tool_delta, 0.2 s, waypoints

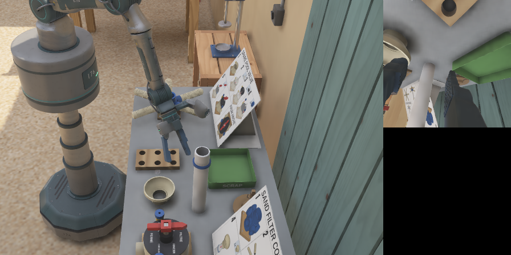R 13 1068 1086, 43 75 -50, 84 -12 53, 68. Base. Camera 1192, 2 65 76, 100 -3 0

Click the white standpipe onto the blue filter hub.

R472491517501481492500 B500500500
